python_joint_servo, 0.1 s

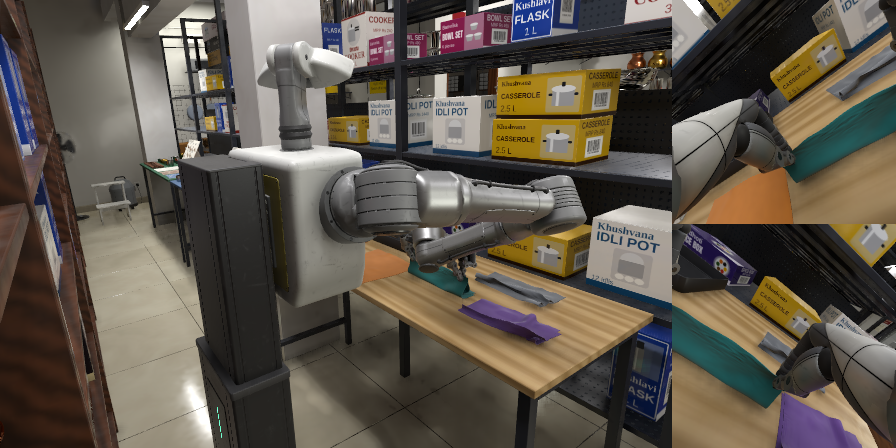R joints 79 27 -107 114 17 -87 124, 593 37 74, 28 0 -96, 96 0 28, 0, tips 17 40 135, 18 55 136, 7 48 68, -11 47 60. L joints 47 68 -83 126 -2 -65 100, 594 245 75, 28 0 -96, -96 0 -28, 0, tips 17 -41 135, 18 -56 136, 7 -48 68, -11 -46 60. Torso joints 729. Base. Camera -339 -766 597, 51 82 -28, 84 -54 -6
right.servo_j([1.380, 0.478, -1.862, 1.997, 0.301, -1.525, 2.165])
right.gripper.move(0.000)
right.move_thumb(0.017, 0.040, 0.135)
right.move_index(0.018, 0.055, 0.136)
right.move_middle(0.007, 0.048, 0.068)
right.move_ring(-0.011, 0.047, 0.060)
left.servo_j([0.824, 1.178, -1.455, 2.193, -0.031, -1.134, 1.747])
left.gripper.move(0.000)
left.move_thumb(0.017, -0.041, 0.135)
left.move_index(0.018, -0.056, 0.136)
left.move_middle(0.007, -0.048, 0.068)
left.move_ring(-0.011, -0.046, 0.060)
torso.move(0.729)
base.move(0.000, 0.000, 0.000)

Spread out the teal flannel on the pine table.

right.servo_j([1.357, 0.453, -1.902, 2.001, 0.235, -1.575, 2.207])
right.move_thumb(0.019, 0.060, 0.129)
right.move_index(0.021, 0.039, 0.130)
left.servo_j([0.763, 1.169, -1.458, 2.190, -0.146, -1.144, 1.787])
left.move_thumb(0.019, -0.060, 0.128)
left.move_index(0.021, -0.039, 0.129)
left.move_middle(0.007, -0.048, 0.067)
